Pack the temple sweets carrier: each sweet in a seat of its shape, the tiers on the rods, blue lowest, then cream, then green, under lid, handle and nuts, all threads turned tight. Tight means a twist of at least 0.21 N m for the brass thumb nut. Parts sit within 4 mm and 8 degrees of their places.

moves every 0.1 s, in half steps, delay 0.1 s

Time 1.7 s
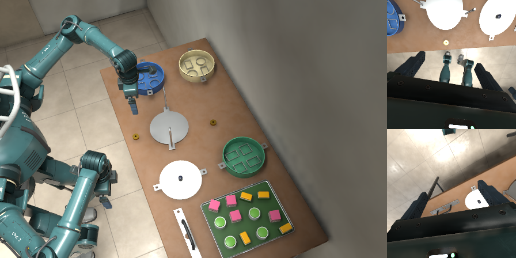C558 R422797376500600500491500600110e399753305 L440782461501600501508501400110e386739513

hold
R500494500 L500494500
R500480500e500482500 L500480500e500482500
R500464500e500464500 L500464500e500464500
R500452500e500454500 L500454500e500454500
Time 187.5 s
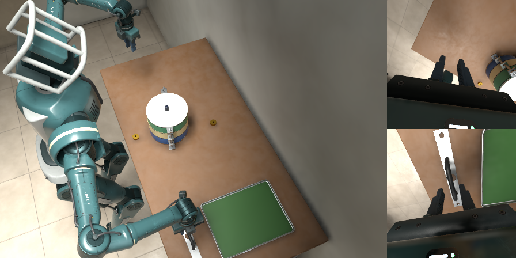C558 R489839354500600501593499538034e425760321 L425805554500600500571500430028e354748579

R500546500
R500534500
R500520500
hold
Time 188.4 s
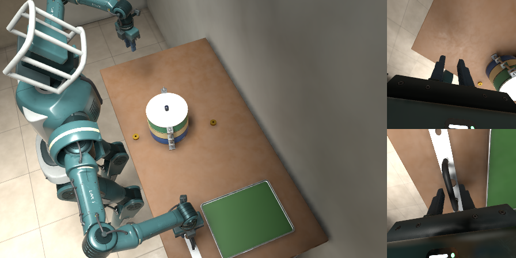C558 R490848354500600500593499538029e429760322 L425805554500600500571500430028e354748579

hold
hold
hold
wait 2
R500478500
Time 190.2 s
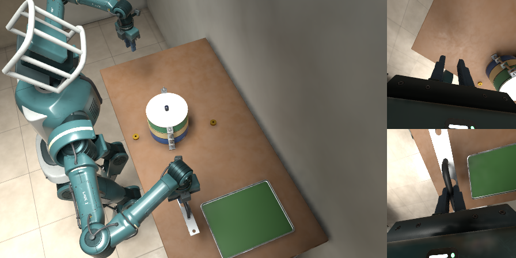C558 R486804373501600500594499535011e430759323 L425805554500600500571500430028e354748579

R481492616502506500500
R481492616502506500500
R481492614500506500500e586478560
R481492614500506500500e586470570
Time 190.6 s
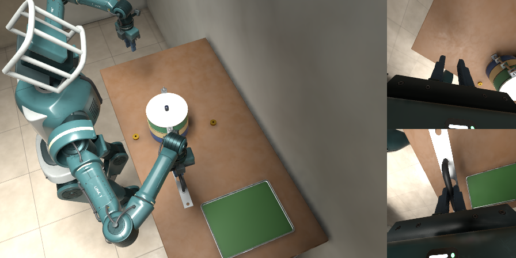C558 R482802397501600500595499530011e447756331 L425805554500600500571500430028e354748579

R481492614500506500500
R481492616502506500500
R481492616502506500500
R481492614502506500500
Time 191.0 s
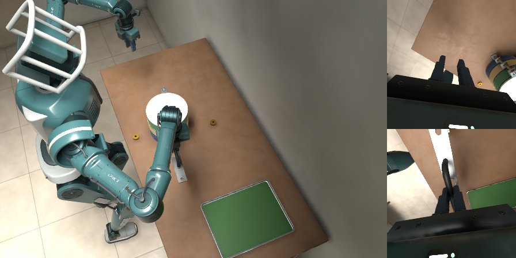C558 R477801421501600500597499526011e464750347 L425805554500600500571500430028e354748579

R481490614502506500500e555478611
R481490616500506500500e546476613
R481492614500506500500e536480613
R481494614502506498500
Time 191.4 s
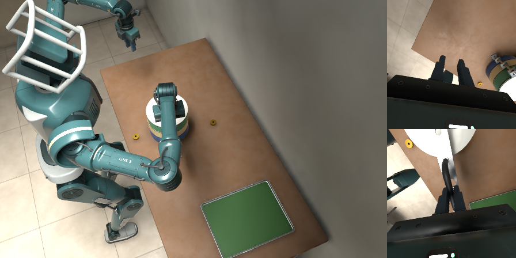C558 R473799445500600500598500522011e476746371 L425805554500600500571500430028e354748579

R481496613502506498500
R483502605500506500500
R485510595500506500500
R488520569
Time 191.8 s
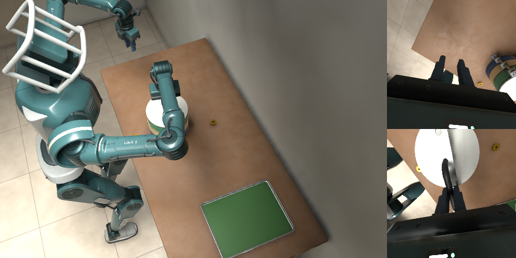C558 R469799469500600499599500517011e480744395 L425805554500600500571500430028e354748579

R494526540
R501518516
R501508504
hold
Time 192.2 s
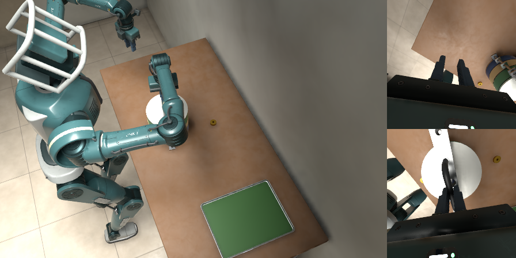C558 R467803479501600500599500516011e480746405 L425805554500600500571500430028e354748579

hold
hold
R500502498502500500500
R500508498
R500512500
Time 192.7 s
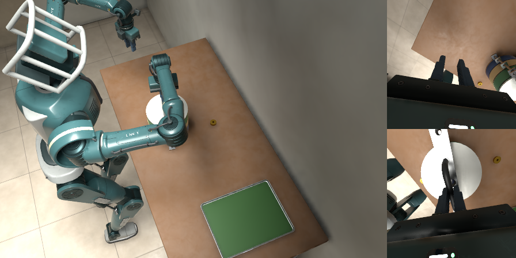C558 R467804479500600500599499516011e480747405 L425805554500600500571500430028e354748579

R500512500
R500510500
R500508500
R500510500
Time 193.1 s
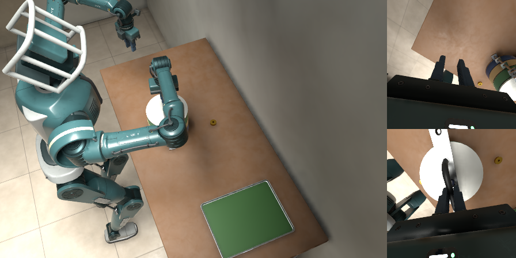C558 R467806479500600501599499516011e480748405 L425805554500600500571500430028e354748579

R500510500
R500510500
R500510500
R500510500
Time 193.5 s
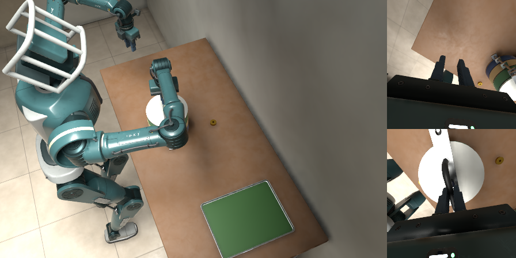C558 R467809479500600501599500516011e480749405 L425805554500600500571500430028e354748579

R500510500
hold
R498502500
hold
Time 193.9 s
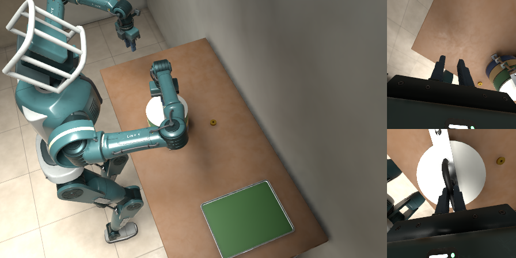C558 R467811479500600501599500516011e480750405 L425805554500600500571500430028e354748579

R500500500
hold
hold
R500500500500500500521
hold
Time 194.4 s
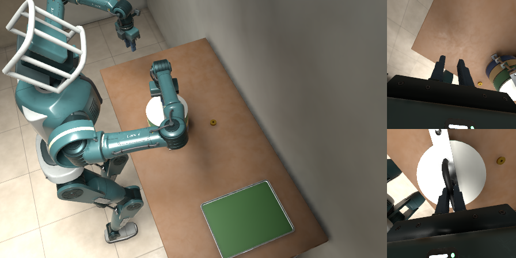C558 R467811479500600500599500516013e480750405 L425805554500600500571500430028e354748579

hold
hold
hold
hold
R500482498 L500506482498492500514
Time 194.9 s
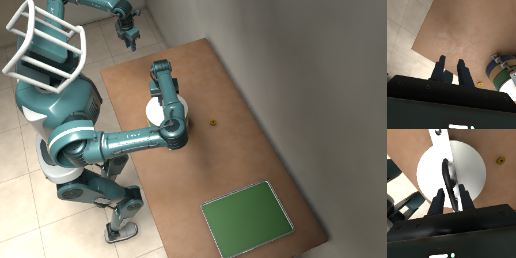C558 R467811479500600500599500516032e480750405 L425805554500600500571500430028e354748579

R502462492 L502514460498484500500
R507442475 L504524429496474499500e531484500
R511434453 L506530411494468499500e545484499
R518444430 L504534399492462498500e556484497
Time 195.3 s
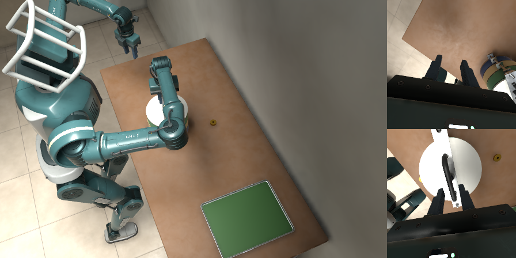C558 R468802476501600501599499516032e480747402 L426809543501600498580498440042e358747579

R522462413 L505536395492460498500e564486497
R526482401 L505536395492460498500e575486491
R526494399 L505536395492462500500e584490486
R527502397 L505534397492460500500e595494476
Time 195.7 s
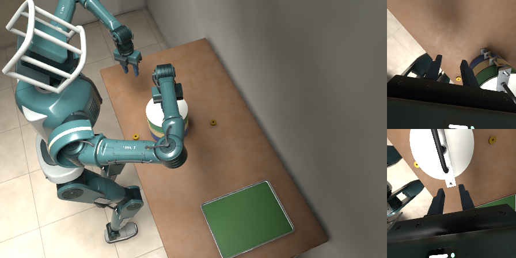C558 R473795457501600501599499516032e479744384 L427816522503600494594495465042e371744578

R527504397 L505534395490460500500e595500472
R527506397 L505536395490460500500
R525506397e454512403 L505536397492460500500
R525504397 L505536395491462502500
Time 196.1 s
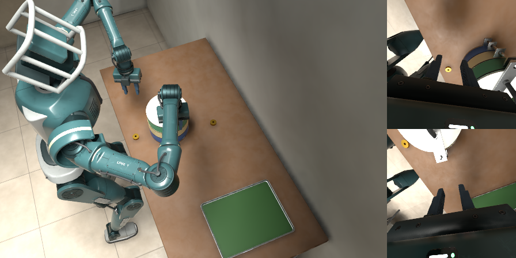C558 R479796436501600501599499516032e473747363 L428824500505599489600495494042e392744572

R525504397 L505536395489462502500
R527504397 L506540399489462502500
R527504397 L507546405491462502500
R526504399 L505558415491466502500e566560436
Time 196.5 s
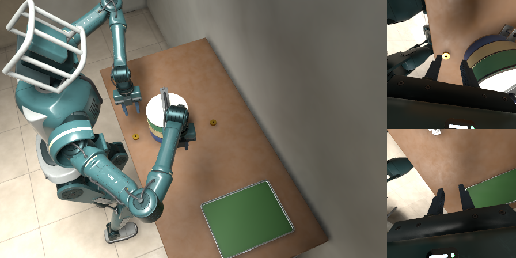C558 R484797414501600501599499516032e462750345 L429832479507599484598497521042e413751559

R523504409 L504564431493474503500
R518502430 L502560458496484501500
R513502454 L502546480498492500500
R506502479 L501526496498496500500
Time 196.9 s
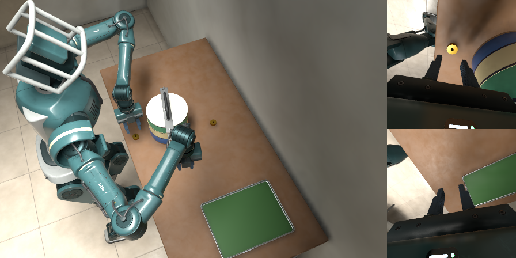C558 R489797397500600501599499516032e450755334 L429844466508598482593499537042e424763547

L502510500
R500500500
hold
L500502500
L500514500
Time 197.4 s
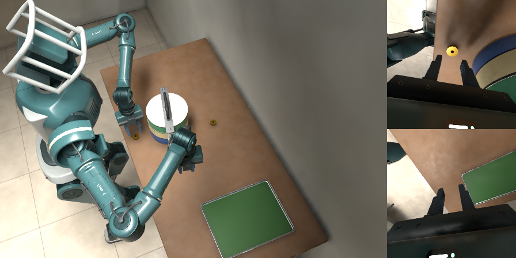C558 R489798395501600501599499516032e449755332 L430847466508598481593500538042e424766547

L500528500
L500538502
L500542500
L500538500
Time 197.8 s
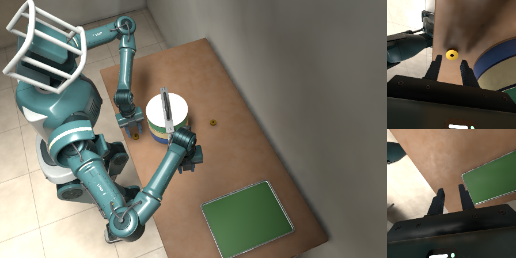C558 R489798395501600500599499516032e449755332 L430852466508598481593500538042e424770546

L500530500e502512492
L500516500e501504494
hold
hold
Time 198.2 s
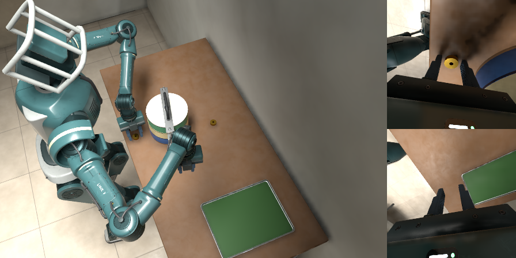C558 R489798395501600500599499516032e449754332 L430858466508598481593500537042e424773545

hold
L500500500500500500460
L500500500500500500460
L500500500500500500464
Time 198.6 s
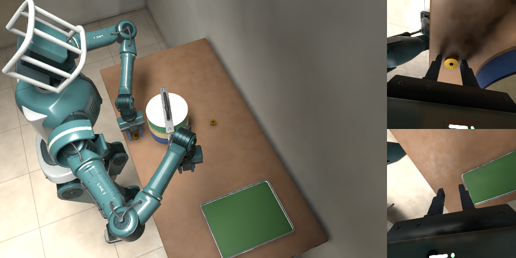C558 R489798395500600500599499516032e449754332 L430858466508598481593500537036e424773545

hold
hold
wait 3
L500480500
L500456500
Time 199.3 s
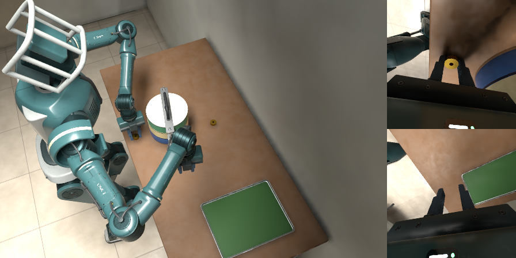C558 R489798395501600501599499516032e449754332 L430858466508598481593500537029e424773545

L502428500
L500410500
L500400500e500426512
L500398500
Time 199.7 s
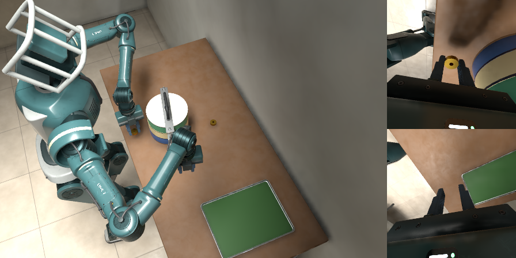C558 R489798395501600501599499516032e449754332 L430845466508598481593499538029e424765547

L502398502500498500500
L505398505502494500500
L513402515502484502500
L520410522502474502500
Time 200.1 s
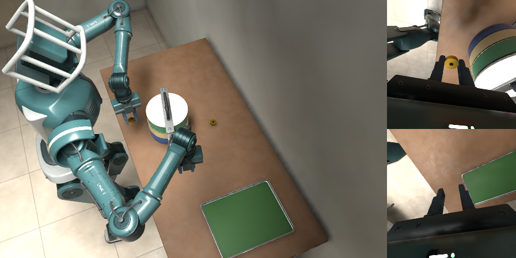C558 R489798395500600500599499516032e449754332 L430823467509598482592499539029e422750550

L525434529504468503500
L528460532504464503500e479470512
L532480533503462505500e481478514
L532490535502462502500
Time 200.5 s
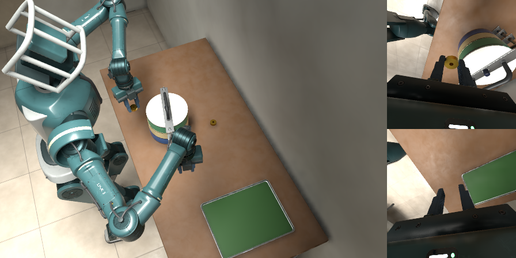C558 R489798395500600500599499516032e449754332 L435809472511598485581500558029e417741553

L530494535502462500500
L530494535504462501500
L530494533504462501500
L530494535502462500500
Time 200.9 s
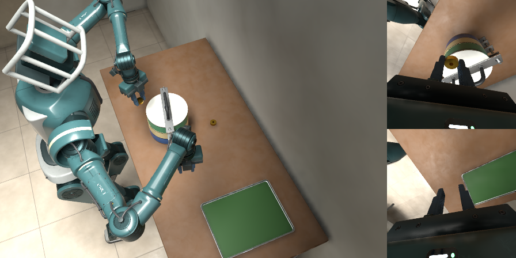C558 R489798395501600501599499516032e449755332 L441807479512599490562500578029e413739556

L530494535500462500500
L530492535500462500500
L530492535502462498500
L530494535502462498500
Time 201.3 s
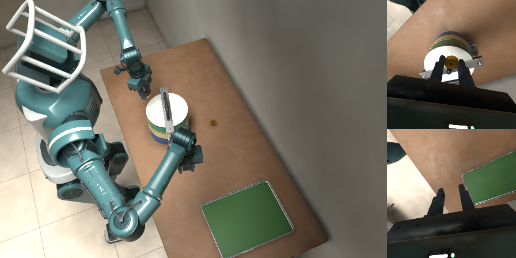C558 R489798395501600501599499516032e449755332 L448805487514599494538500592029e411739558

L532494535500462498500
L532492535501460496500
L530492535501462496500e491486502
L530494533501462496500e494488501
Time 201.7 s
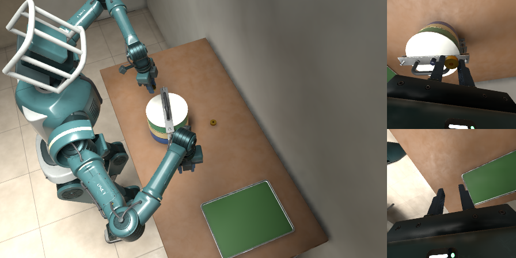C558 R489798395501600500599499516032e449755332 L454804494517599500511499599029e409738560

L530498533501462496500
L528506532501464496500
L526522532499468496500
L523540527499470496500
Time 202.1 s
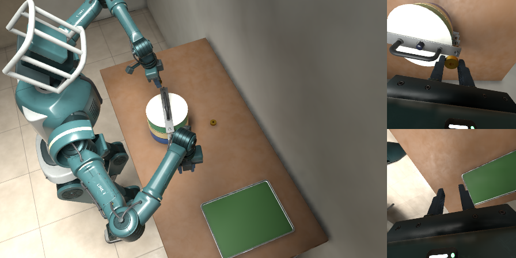C558 R489798395500600500599499516032e449755332 L460804501519598505483498599029e408737560

L515546517500480498500
L507542507500492498500
L502526502500498498500
hold
